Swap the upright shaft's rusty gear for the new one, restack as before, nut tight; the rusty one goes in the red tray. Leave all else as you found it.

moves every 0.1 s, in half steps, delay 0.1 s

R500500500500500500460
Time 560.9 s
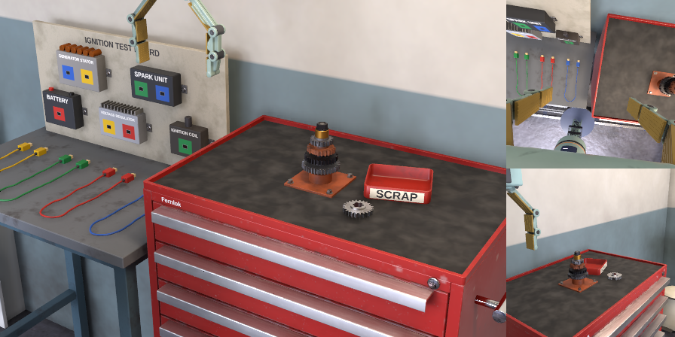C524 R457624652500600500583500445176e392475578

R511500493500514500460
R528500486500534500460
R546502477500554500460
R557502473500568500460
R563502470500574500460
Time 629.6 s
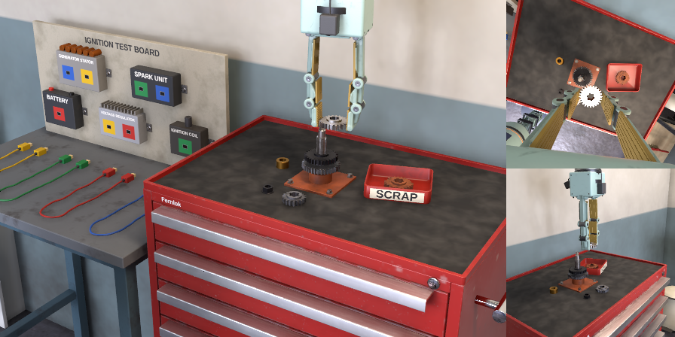C524 R535631610501600499592499461055e438494567

R480510548502510502500
R489522525
R498522509502502502500
R500510500
hold
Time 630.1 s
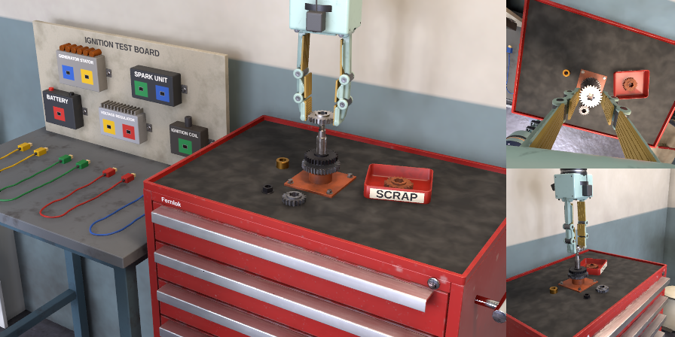C524 R532634616500600499590500456055e438496570

hold
hold
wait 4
R500502500
R500506500
R500518500
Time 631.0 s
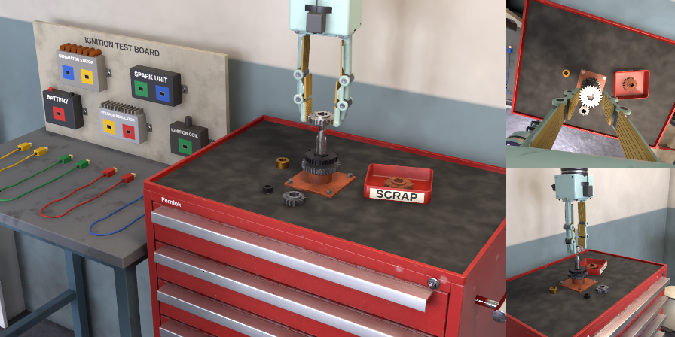C524 R532635616500600500590500456055e438496570

R498528500
R500532500
R500528500
R500522500
R500516500
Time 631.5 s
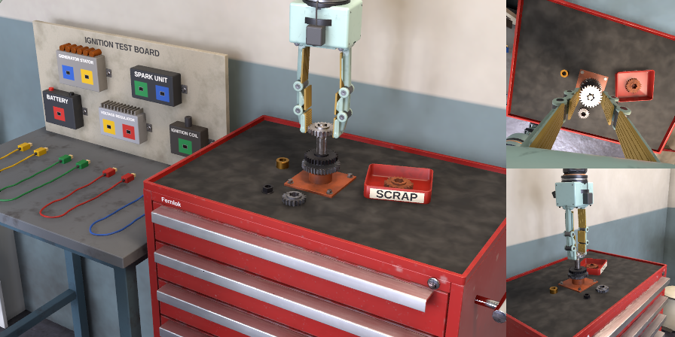C524 R532641616500600500590500456055e440498571

hold
hold
hold
hold
R500512500
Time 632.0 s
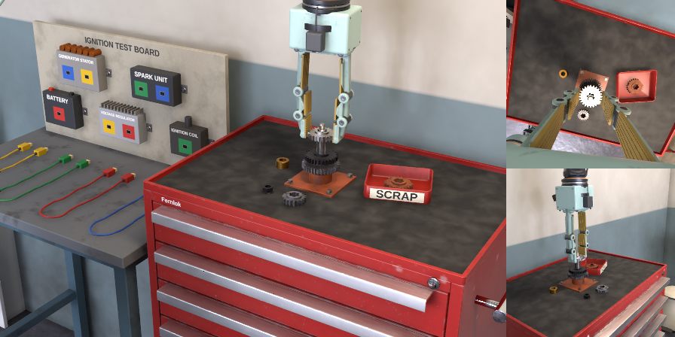C524 R532643616500600500590500456055e441498572

R500524500
R500532500
R500530500
R500522500
R500516500
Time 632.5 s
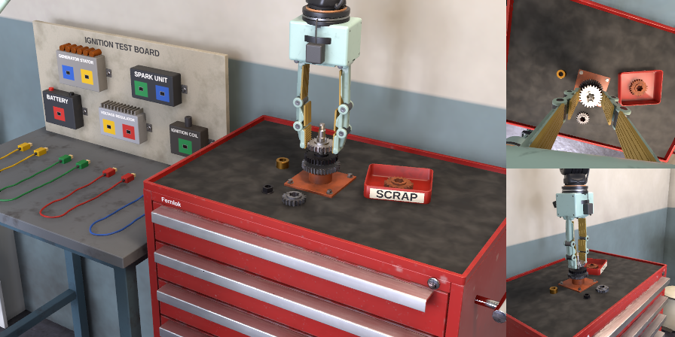C524 R532650616500600500590500456055e443501573

R500506500
hold
hold
R500502500500500500513
hold
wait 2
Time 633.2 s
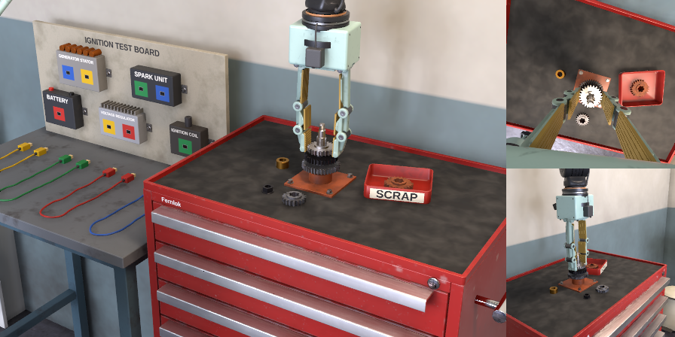C524 R532651616500600500590500456061e444501573

hold
hold
R500498500
R500484500
R500466500
R498448500
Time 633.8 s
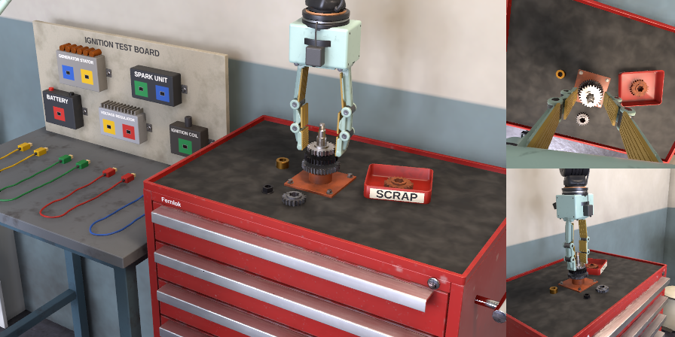C524 R532649616500600500590500456069e443501573

R498438500
R500440500
R500450498
R493474489
R484492475
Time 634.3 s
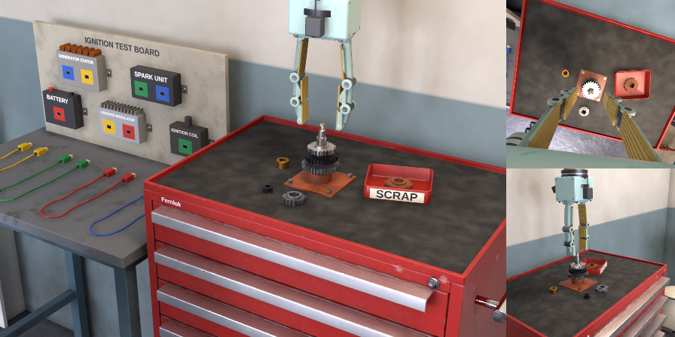C524 R531636616500600500590500456069e438496570

R474518455500498500500
R464538440
R457554434500496500500
R457562434
R462568439500496502500
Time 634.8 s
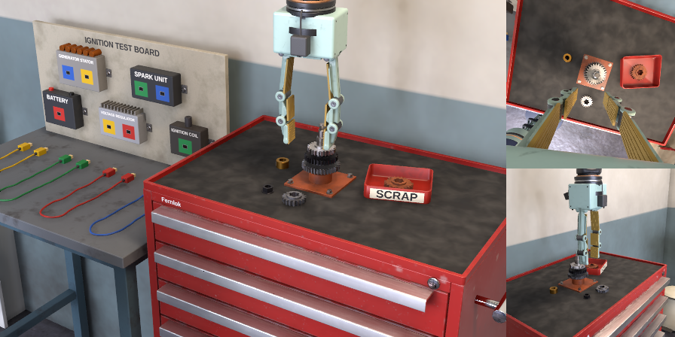C524 R522645601501600500591499459069e434491563

R468568450
R478560466498498500500
R488550482
R494534493
R500522498
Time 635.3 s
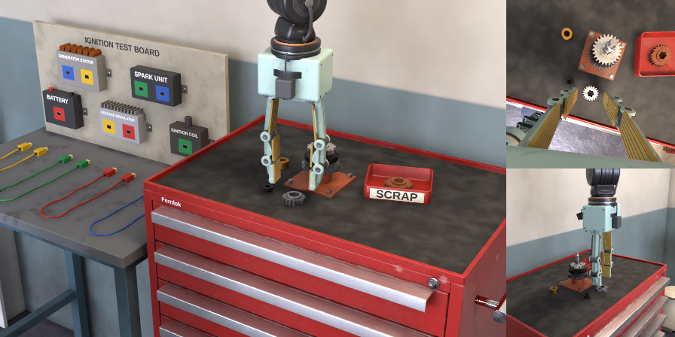C524 R517659593501600501592500460069e437492561

hold
hold
R500500500
hold
hold
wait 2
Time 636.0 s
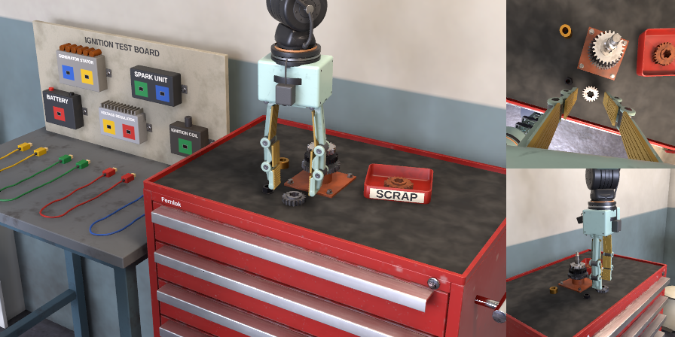C524 R517661593500600500592500460069e439493562

R500516500500500500492
R500532498
R502536498
R500526498
R500512500
hold
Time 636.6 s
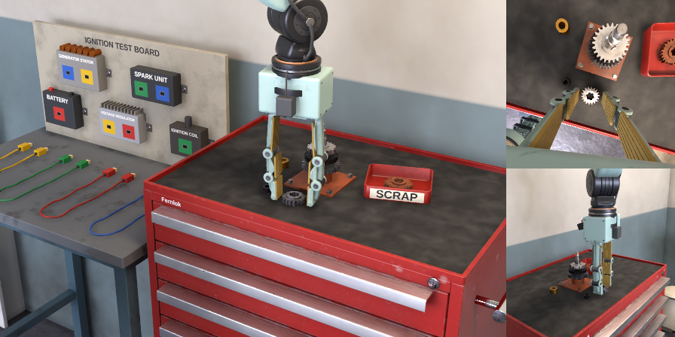C524 R517667593500600500592500460061e442496563

hold
hold
R500500500500500500460
R500500500500500500460
R500500500500500500460
R500500500500500500460
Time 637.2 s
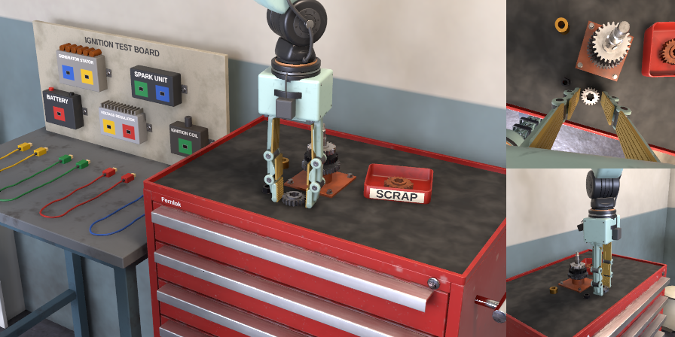C524 R517667593500600500592500460045e442496563

R500500500500500500490
R500500500500500500490
R500500500500500500490
R500492500
R500482500
R500456502
R501434504
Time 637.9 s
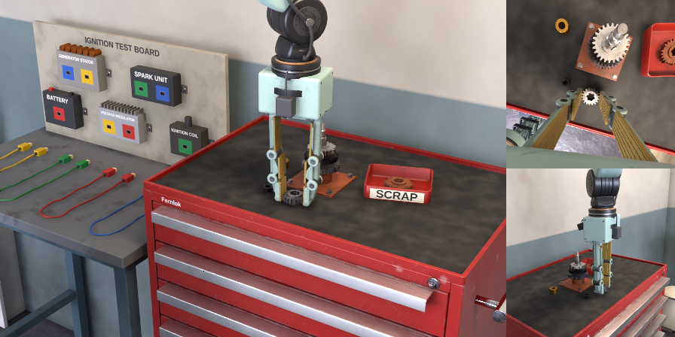C524 R517665593500600500592500460044e440494562

R504412509
R512404516
R518406525
R525410538
R532424550
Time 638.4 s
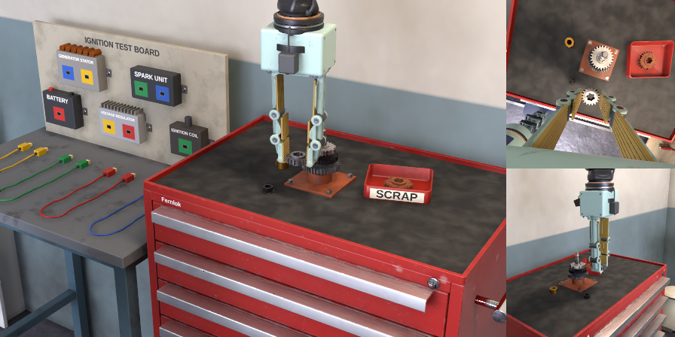C524 R519645596501600500592499460044e432488560

R539438563
R544462570
R544482568
R537504555
R525518538
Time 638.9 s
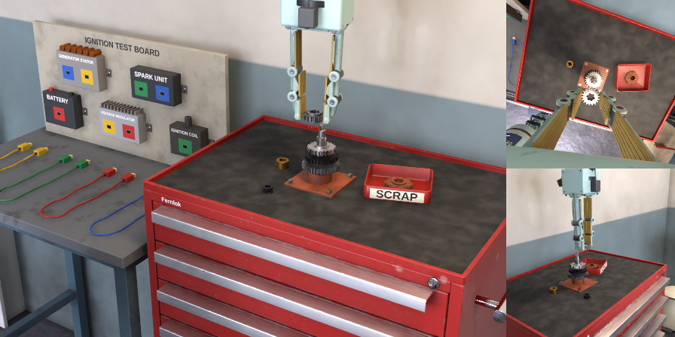C524 R528630611500600499592500460044e434492567

R513522520
R506516507
R500508500
hold
hold
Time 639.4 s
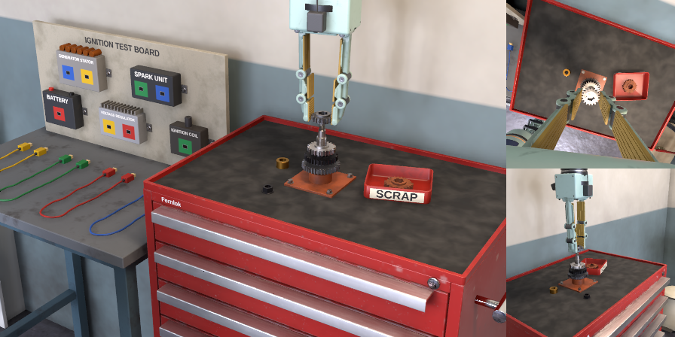C524 R532634617500600500592500460044e437495570

hold
hold
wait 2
R500502500
R500506500
R502518500
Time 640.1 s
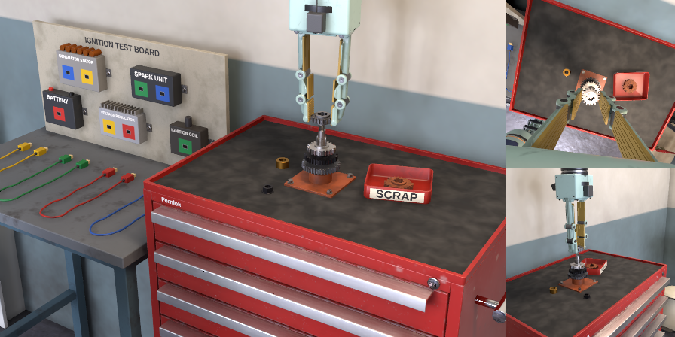C524 R532635616500600500592500460044e437495570

R502528500
R500532500
R498528500
R498522500
R500516500
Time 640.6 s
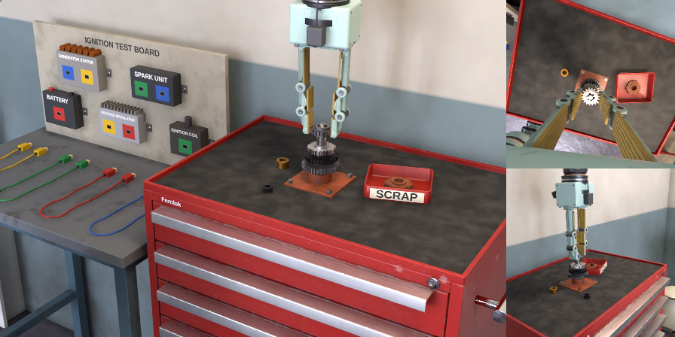C524 R532641616500600500592500460044e440497571

R500506500
hold
hold
R500508500
R500516500
R500520500
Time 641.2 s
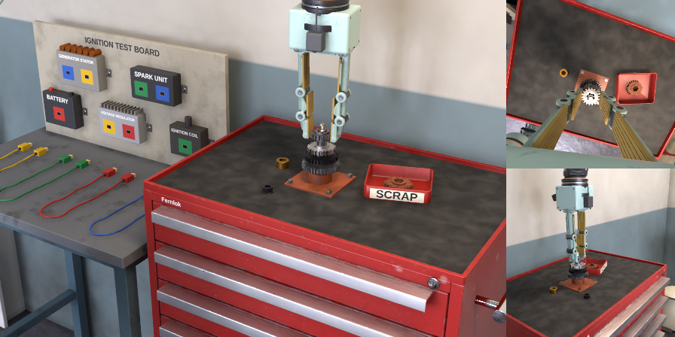C524 R532644616500600500592500460044e441498572

R500512500
R500506500
hold
R500500500
hold
R500500500500500500513
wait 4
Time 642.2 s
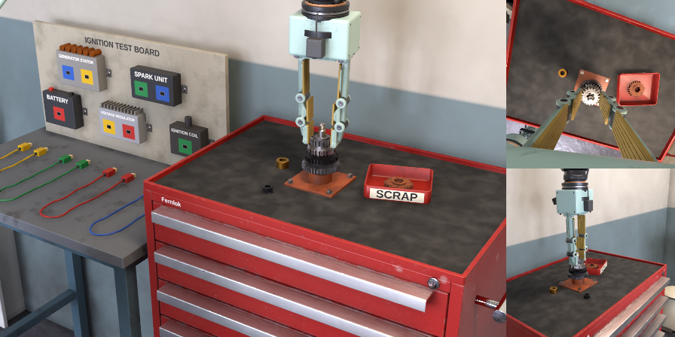C524 R532646617500600500592500460044e442499572

hold
hold
hold
R500498500
R500484500
R500466500
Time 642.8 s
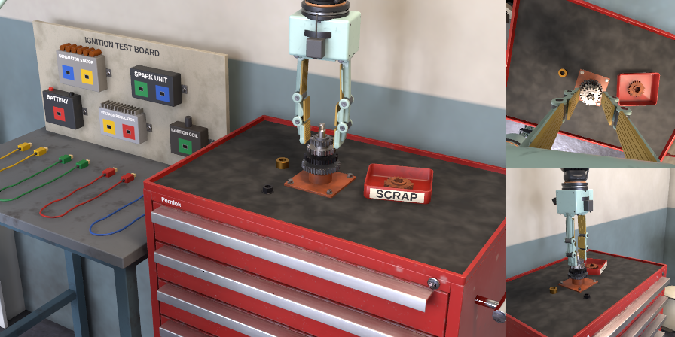C524 R532646617500600500592500460058e442499572

R500446500
R498438502
R488440513
R473452526
R452484550
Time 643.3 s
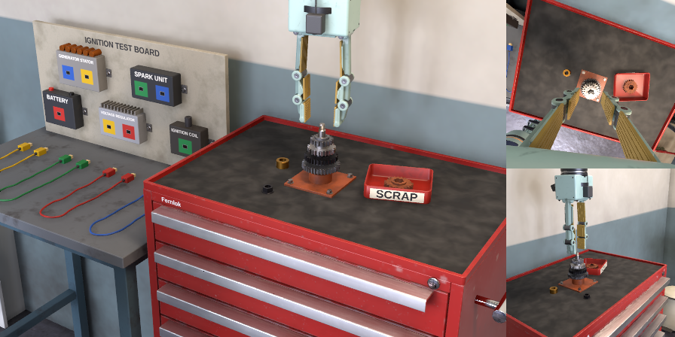C524 R530632618501600500592500460058e435494571

R437518567
R436554570
R446578559
R458596540
R471602527
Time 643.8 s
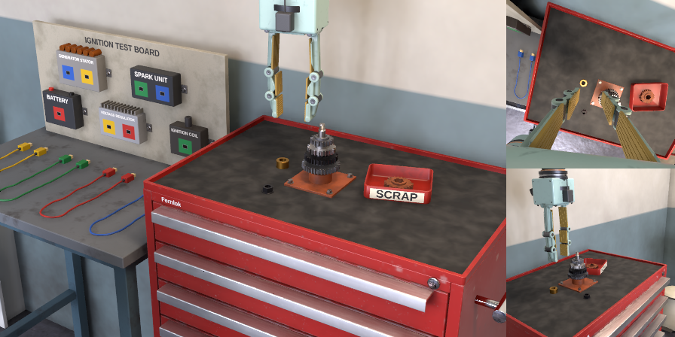C524 R517640632501600499592499460058e431494579

R485590516
R493568508
R498540500
R500522498
hold
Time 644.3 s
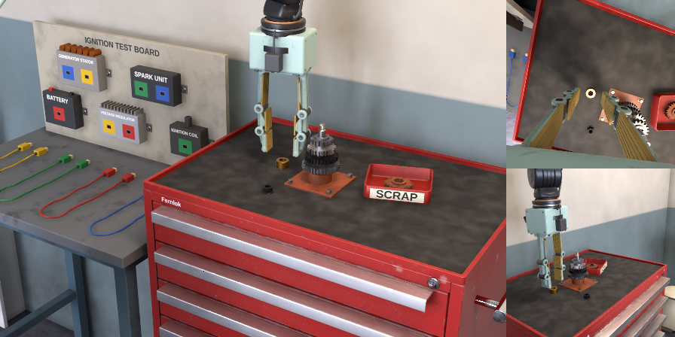C524 R513660636500600499592500460058e436501586

R500504500
hold
R500500500
hold
hold
